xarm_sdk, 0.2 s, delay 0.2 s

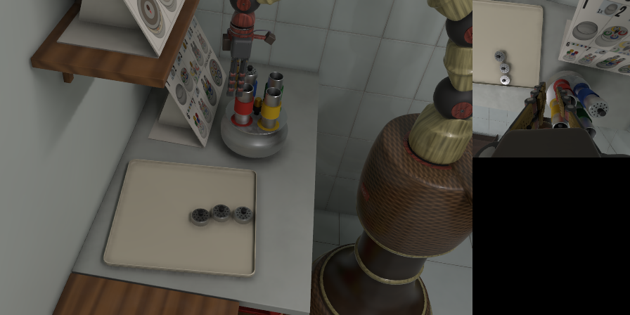R 627 -168 282, 1 0 -100, -5 -100 0, 24. Camera 883 1023 1168, -17 -70 -69, -98 15 9
arm.set_servo_cartesian([627.2, -168.0, 282.2, -179.8, -0.7, -2.9])
arm.set_gripper_position(154)

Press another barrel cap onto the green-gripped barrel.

arm.set_servo_cartesian([647.2, -90.2, 222.7, -179.7, -0.6, -2.9])
arm.set_gripper_position(218)
